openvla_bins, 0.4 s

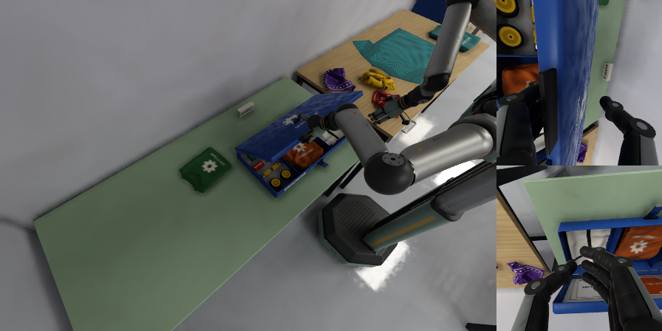R 635 -242 1120, -30 20 93, -75 55 -36, 5, tips 0 -12 145, 23 10 146, 0 10 146, -23 10 147. L 238 -166 1025, -43 1 90, -49 -84 -23, 64, tips 0 41 145, 23 -41 146, 0 -41 146, -23 -41 147. Base. Camera 1053, 3 -52 -85

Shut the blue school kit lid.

128 128 128 128 128 128 10 128 128 128 128 128 128 128 128 128 128 128 128 136 146 139 132 125 130 128 128 128 128 128 128 128 128 129 128 128 128 128 128 128 128
